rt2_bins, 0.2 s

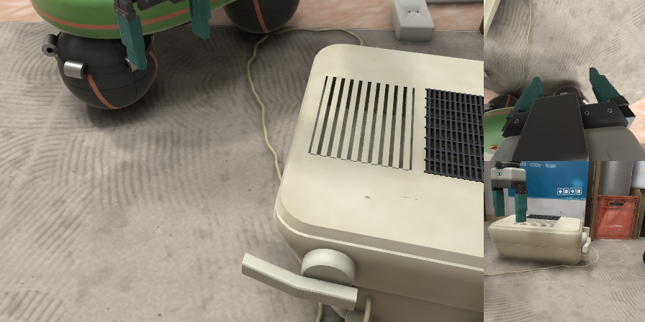R 371 -218 265, 0 0 -100, 0 -100 0, 94. Camera 887 -544 653, -53 46 -72, 67 75 -1

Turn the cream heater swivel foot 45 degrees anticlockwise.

0 128 128 128 128 128 128 92
